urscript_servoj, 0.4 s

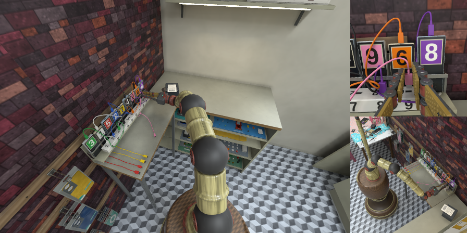R joints 26 38 41 53 108 71 45, 884 -141 129, 79 61 -1, 61 -79 0, 15. Torso joints 111. Base. Camera 47 142 765, 58 -39 -72, -56 -83 0
servoj([0.4559, 0.6574, 0.7235, 0.9188, 1.8871, 1.2308, 0.7782])
rq_move(227)
set_torso([0.111])
set_base([0.000, 0.000, 0.0000])

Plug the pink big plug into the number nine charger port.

servoj([0.4534, 0.6572, 0.7254, 0.9205, 1.8901, 1.2300, 0.7744])
rq_move(255)
set_base([0.000, 0.000, 0.0003])
